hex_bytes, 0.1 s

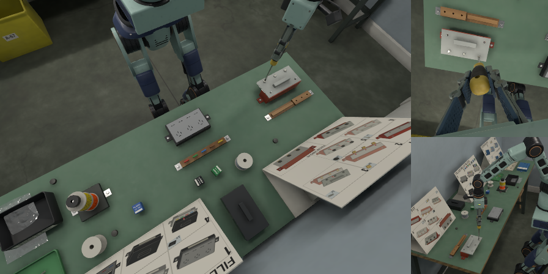R 266 488 476, 0 100 0, -54 0 -84, 31. Base. Camera 701, 4 94 33, 100 -5 0

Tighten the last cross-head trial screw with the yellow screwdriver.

7FB7E98008077FAAABD25800800800
